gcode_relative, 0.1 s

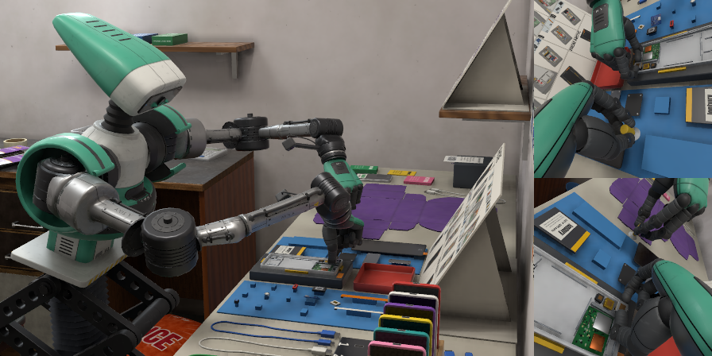R 591 25 27, 1 8 -100, 2 100 8, 4, tips 18 33 107, 19 59 108, 6 45 64, -10 42 58, -22 41 52. L 562 163 73, 0 -1 -100, -57 82 0, 4, tips 14 -36 125, 24 -55 126, 6 -56 125, -10 -43 56, -22 -41 51. Base. Camera 907 -1483 614, -29 92 -25, 96 29 -2

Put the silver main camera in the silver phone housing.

T1 G91 G1 X0.1 Y-0.3 Z-1.2 A0.0 B0.0 C0.0 S0.0
T2 G91 G1 X0.0 Y0.0 Z0.0 A0.0 B0.0 C0.0 S0.0
